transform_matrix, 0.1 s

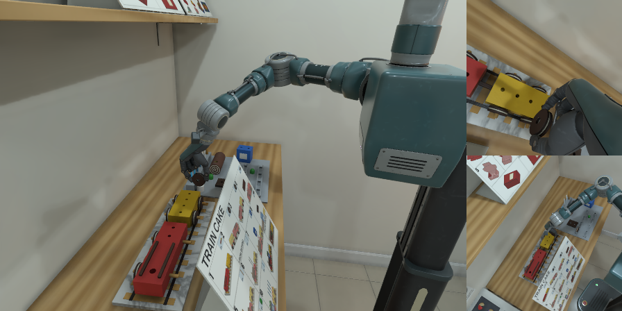R 552 -39 156, -25 -5 -97, 97 1 -25, 26, tips 15 19 124, 15 74 125, 7 45 63, -10 43 56, -22 42 51. Base. Camera 191 674 615, 29 -86 -43, -94 -33 3
matrix: -0.025 0.967 -0.253 0.552 0.999 0.012 -0.053 -0.039 -0.048 -0.254 -0.966 0.156; gripper: 0.026; thumb: 0.015 0.019 0.124; index: 0.015 0.074 0.125; middle: 0.007 0.045 0.063; ring: -0.010 0.043 0.056; little: -0.022 0.042 0.051
base: 0.000 0.000 0.000

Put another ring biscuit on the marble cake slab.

matrix: 0.207 0.936 -0.283 0.546 0.977 -0.211 0.017 -0.001 -0.044 -0.280 -0.959 0.158; gripper: 0.011; thumb: 0.016 0.030 0.123; index: 0.016 0.063 0.124; middle: 0.007 0.044 0.063; little: -0.021 0.041 0.052
